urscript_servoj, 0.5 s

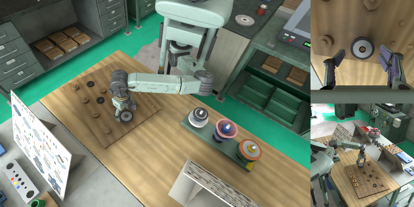R joints -38 111 80 102 67 94 41, 681 -141 82, 0 0 -100, -95 31 0, 91. Torso joints 582. Base. Camera 1059 138 835, -54 -17 -82, -37 93 5
servoj([-0.6579, 1.9411, 1.4041, 1.7785, 1.1710, 1.6447, 0.7148])
rq_move(62)
set_torso([0.582])
set_base([0.000, 0.000, 0.0000])

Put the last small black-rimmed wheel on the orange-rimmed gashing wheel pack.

servoj([-0.6603, 1.9062, 1.4462, 1.8135, 1.2126, 1.6028, 0.7016])
